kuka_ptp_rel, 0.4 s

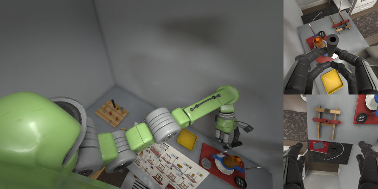R joints 71 -29 95 47 118 150 47, 206 -561 265, 0 0 -100, 100 1 0, 126, tips 18 -74 147, 18 74 147, -18 74 147, -18 -74 147. L joints -37 28 65 5 74 -116 47, 441 -259 303, -32 -48 -82, -84 55 1, 11, tips 18 14 146, 18 -13 146, -18 -6 143, -18 6 143. Torso joints 823. Base. Head 28 50. Camera 101 33 866, 56 30 -77, 47 -88 0

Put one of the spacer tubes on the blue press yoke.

R: PTP_REL {A1 0.00, A2 -0.10, A3 0.04, A4 0.08, A5 0.00, A6 0.00, A7 0.00}
L: PTP_REL {A1 -0.78, A2 -0.17, A3 -4.64, A4 2.12, A5 -2.12, A6 9.18, A7 -0.82}
L: GRIP(0.0)
